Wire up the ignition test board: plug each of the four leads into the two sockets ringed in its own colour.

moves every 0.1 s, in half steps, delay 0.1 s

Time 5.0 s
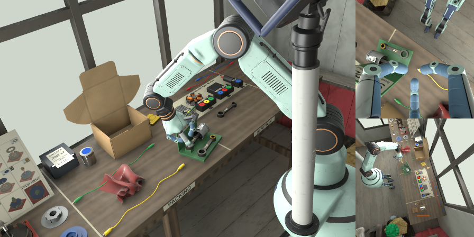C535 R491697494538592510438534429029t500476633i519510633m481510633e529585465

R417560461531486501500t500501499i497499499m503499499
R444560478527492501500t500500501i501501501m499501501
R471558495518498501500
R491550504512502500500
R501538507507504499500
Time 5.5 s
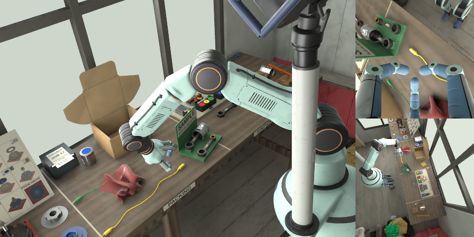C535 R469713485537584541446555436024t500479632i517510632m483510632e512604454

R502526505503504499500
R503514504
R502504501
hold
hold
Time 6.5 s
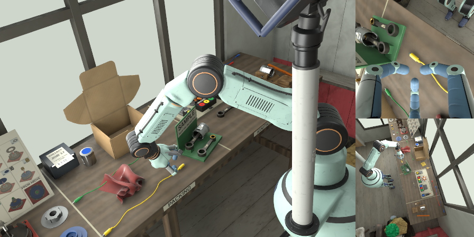C535 R475722490538582542445557439025t500479633i518510633m482510633e511607457

R530542524
R521546516
R511542509
R504530505
R499518502
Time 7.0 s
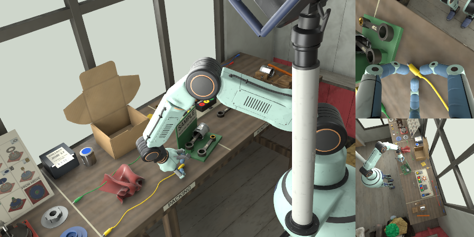C535 R481732495538582542445557439024t500479633i518509632m483509632e510611461

R501518503
R503516504i501505502m499504502
Rm498506502
hold
Rt500506500i496504502m503503502
R505512503504500497500i496503502m503502502
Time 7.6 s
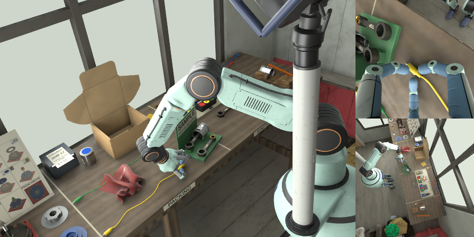C535 R480732494538583541445556438023t500479633i518506631m483506631e509611461

R506508501i496502502m504501502
R506506501t500499500i495501501m505501501
R504504500i495501501m506500500
R504504500i495500501m506499500
Ri495500501m505499500
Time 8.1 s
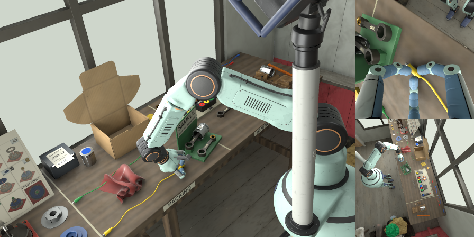C535 R481732494538582542445557439015t500483633i514506632m486506633e510611461

Ri495499500m505499500
Ri495499500m505499500
Rt500501500i499501500m501501500
Rt500503498i497500497m503500497
R500496500t500505497i494499495m506498495
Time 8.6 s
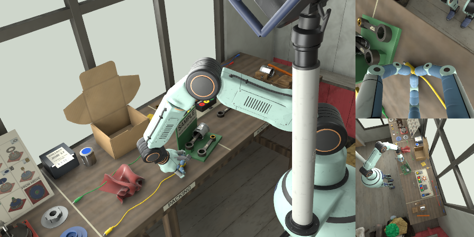C535 R481732494538582542445557439009t500482633i510503633m491504633e509611461

R500486500
R500472500t500504498i493498496m507498496
R500462500
R500458500500502500500t500502500m507498496
R500460500
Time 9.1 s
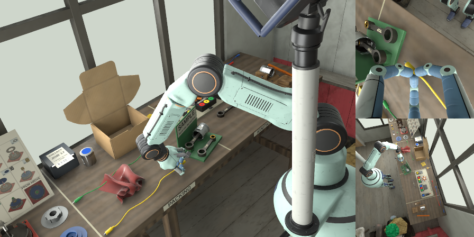C535 R481727494538582543445557439005t500488629i510503632m492503632e511607460

R500474500i492498496
hold
Rt500501500m507497495
Rm508497495
R500498500
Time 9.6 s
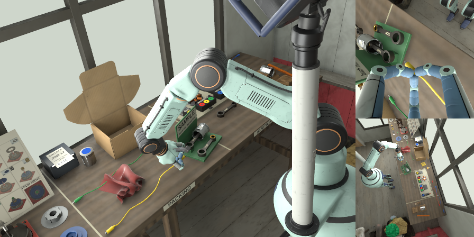C535 R481722494539582542445557439004t500488630i509503633m491503633e513603460

R500490500501498503500
R502476501501498507500i492497495
R501454503501502514500t500502500
R501434507504506523500
R502416517505514537500
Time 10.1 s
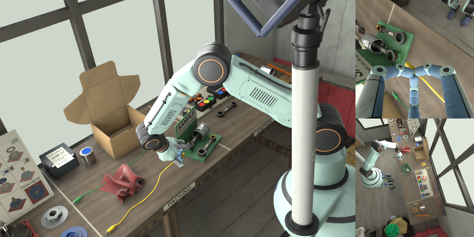C535 R481716494534584543441554440004t500488630i509503633m492503633e517597459

R505404528506524547500
R514408544506536551500
R523422558504544555500
R532432575504548555500
R541442582502548551500
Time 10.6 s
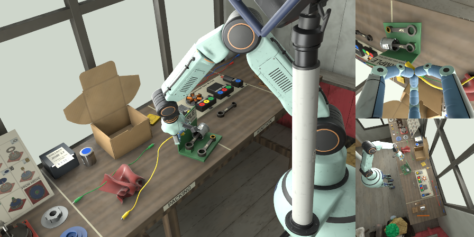C535 R483693504507590543411524462004t500489630i509503633m492503633e540576461

R542454580501542544500
R537464573502534538500
R530472562502526529500
R526478548502518522500
R518486533501510514500
